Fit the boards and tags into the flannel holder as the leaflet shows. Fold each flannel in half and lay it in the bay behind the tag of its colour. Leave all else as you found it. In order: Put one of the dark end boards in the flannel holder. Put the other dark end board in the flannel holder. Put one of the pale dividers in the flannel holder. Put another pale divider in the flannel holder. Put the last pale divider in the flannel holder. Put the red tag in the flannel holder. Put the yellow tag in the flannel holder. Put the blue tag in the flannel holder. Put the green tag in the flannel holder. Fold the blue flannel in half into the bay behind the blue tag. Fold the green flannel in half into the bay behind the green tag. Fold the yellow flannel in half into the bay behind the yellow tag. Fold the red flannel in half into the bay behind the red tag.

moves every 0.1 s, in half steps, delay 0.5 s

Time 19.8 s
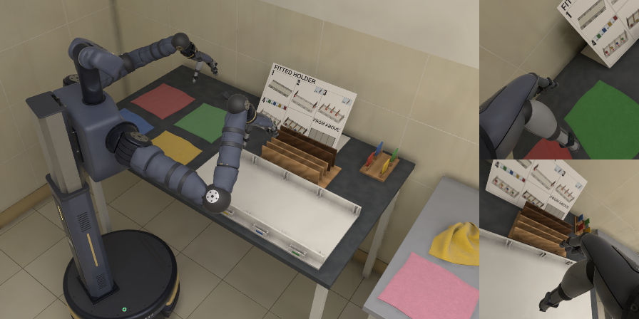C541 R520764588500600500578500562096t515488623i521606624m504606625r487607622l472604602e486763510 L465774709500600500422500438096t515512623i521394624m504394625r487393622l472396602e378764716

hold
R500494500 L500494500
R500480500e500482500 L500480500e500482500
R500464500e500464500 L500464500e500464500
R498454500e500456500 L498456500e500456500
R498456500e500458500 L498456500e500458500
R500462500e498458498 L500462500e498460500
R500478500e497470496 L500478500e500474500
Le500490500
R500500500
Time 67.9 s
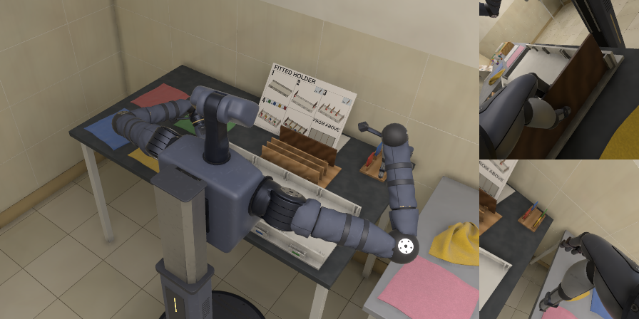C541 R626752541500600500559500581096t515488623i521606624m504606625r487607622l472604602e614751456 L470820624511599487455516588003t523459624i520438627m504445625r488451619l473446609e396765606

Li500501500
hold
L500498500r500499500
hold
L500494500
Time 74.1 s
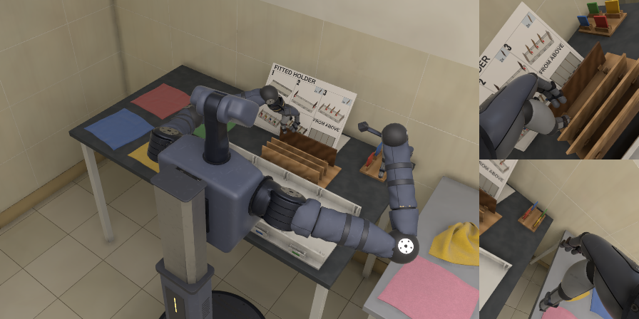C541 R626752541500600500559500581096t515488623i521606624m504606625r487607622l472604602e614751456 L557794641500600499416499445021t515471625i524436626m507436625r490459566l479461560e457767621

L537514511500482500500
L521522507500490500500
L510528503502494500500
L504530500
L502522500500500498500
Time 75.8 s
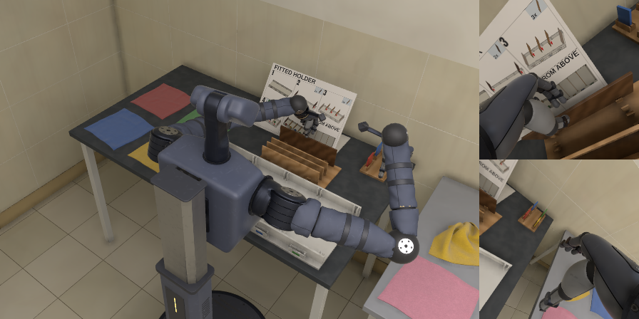C541 R626752541500600500559500581096t515488623i521606624m504606625r487607622l472604602e614750456 L578802646500600500441500420021t515471625i524435626m507436625r490459566l479461560e484764612

L500524500
L498524500
L498522500
hold
L500502500
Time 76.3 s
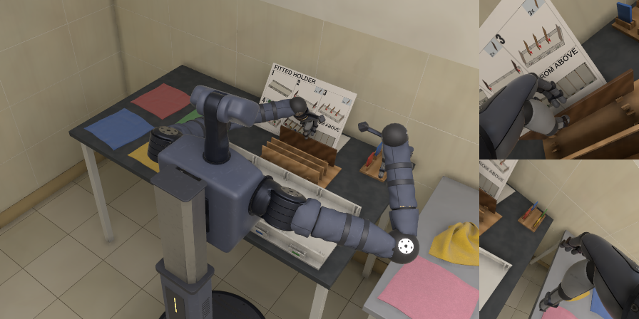C541 R626752541500600500559500581096t515488623i521606624m504606625r487607622l472604602e614750456 L578806646500600500441500420021t515471625i524435626m507436625r490459566l479461560e484766612

Lt500495500i500505500m500505500
Lt500494500
Lt500494500i500506500m500506500
Lt500495500i500506500m500506500
Lt500495500i500506500m500506500
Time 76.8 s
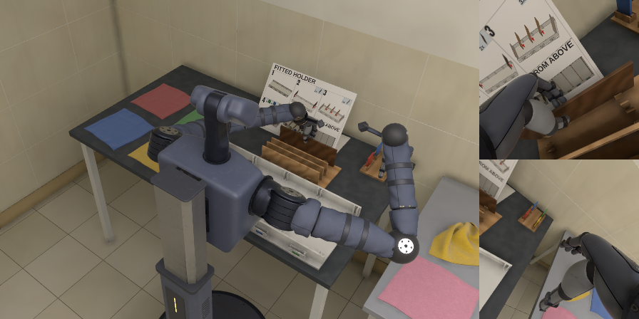C541 R626752541500600500559500581096t515488623i521606624m504606625r487607622l472604602e614750456 L578810646500600500441500420021t515471625i524435626m507436625r490459566l479461560e483768611

Lt500495500i500506500m500506500
Lt500495499i499503499m500502499l500500499
Lt501485494i498506497m499506496r500500498l500500498
Lt503476489i497510495m499510494r500500497l501500497
Lt503475488i497512494m499512493
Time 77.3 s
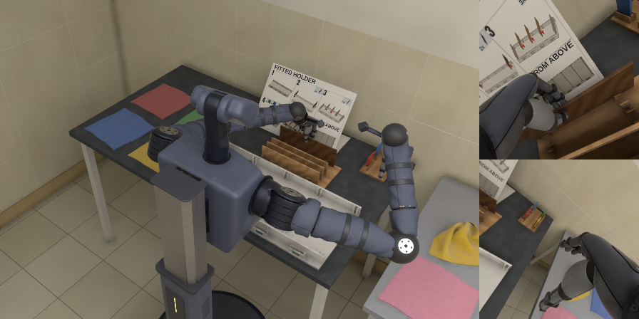C541 R626752541500600500559500581096t515488623i521606624m504606625r487607622l472604602e614750456 L578810646500600500441500420004t515463625i524444626m507444626r490459566l479461560e483768611

Lt503475489i497513495m499513494r500500497l501500497
Lr500500497
Lm498512494l500500498
Lr499500497l500500498
L500490500
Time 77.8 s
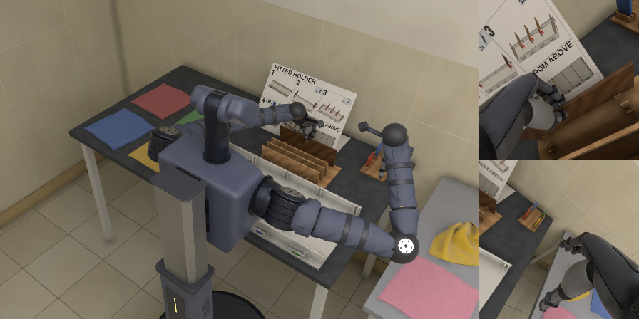C541 R626752541500600500559500581096t515488623i521606624m504606625r487607622l472604602e614750456 L578810646500600500441500420001t515461624i524445625m507445625r490459563l479461558e483768611

L500482500r500499497l500499498
L498476500
L498474500
L500468500r499499499l500499499
L500462498
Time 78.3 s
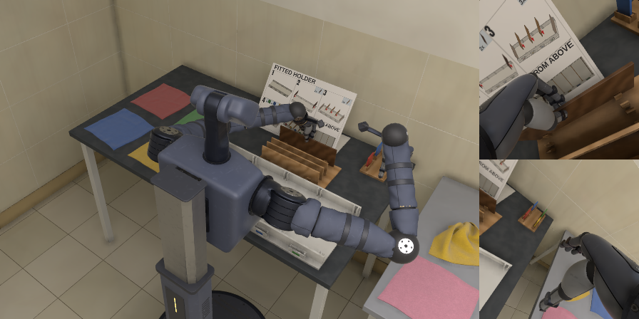C541 R626752541500600500559500581096t515488623i521606624m504606625r487607622l472604602e614750456 L578809646500600500441500420000t515461624i523446626m507446625r490460559l479461554e483768611

L500454498e505474509
L500446500r500499499l500499499e503468510
L498444500
L498448500
L500460500
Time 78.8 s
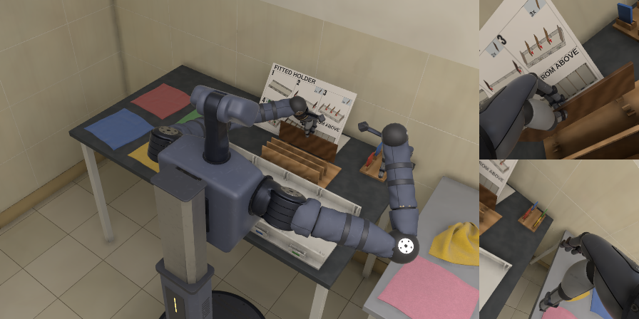C541 R626752541500600500559500581096t515488623i521606624m504606625r487607622l472604602e614750456 L578803647500600500441500420000t515461624i523446626m507446625r490458557l478459552e484766612

L500472498
L500486500
L500496500
hold
hold
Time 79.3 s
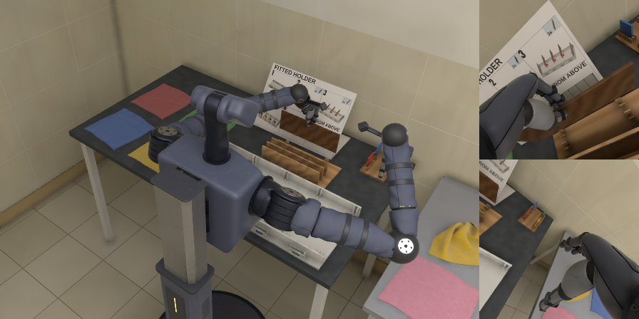C541 R626752541500600500559500581096t515488623i521606624m504606625r487607622l472604602e614751456 L578788646500600500441500419000t515461624i523446626m507446625r490458556l478458551e485758614

L501498490500504500500
L502498480500508500500
L504500470500512500500
L505500460500514500500
L508498449500520500500
L510498439500524500500
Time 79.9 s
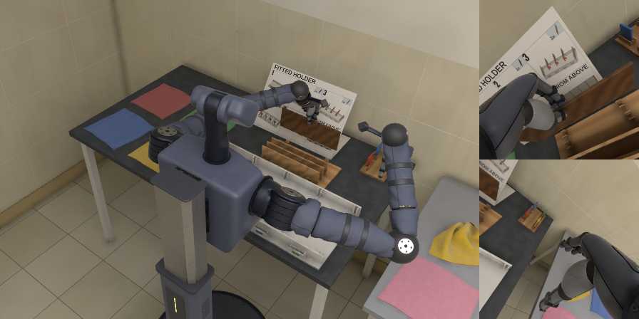C541 R626752541500600500559500581096t515488623i521606624m504606625r487607622l472604602e614751456 L578786646500600500440500420000t515461624i523446626m507446625r490458556l478458551e485757614

L510500433498526498500
L511500429498528498500
L511498427500530500500
L511498425500530500500e502504496
L511500425498530498500e504504497
